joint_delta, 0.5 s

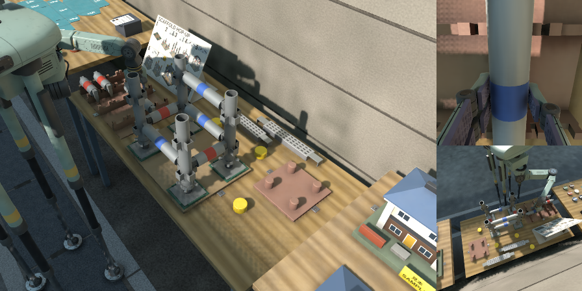R joints -60 90 94 128 92 87 40, 601 -29 750, -1 0 -100, 95 -31 -1, 41. Torso joints 603. Base. Camera -365 -1079 1770, 61 39 -69, 54 -84 0

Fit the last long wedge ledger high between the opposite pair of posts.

R499508482502484508498491 B500500500
